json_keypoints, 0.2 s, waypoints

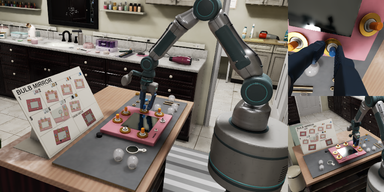R 534 184 66, 8 3 -100, 94 32 9, 27. Base. Camera -321 1061 609, 65 -67 -37, -70 -71 6
{"arm": {"points": [524.5, 181.2, 186.0, 512.3, 176.8, 64.5, 556.3, 191.8, 68.5]}, "base": [0.0, 0.0, 0.000]}

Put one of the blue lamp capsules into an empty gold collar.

{"arm": {"points": [526.0, 182.1, 187.4, 513.7, 177.7, 65.9, 557.8, 192.7, 69.9]}}
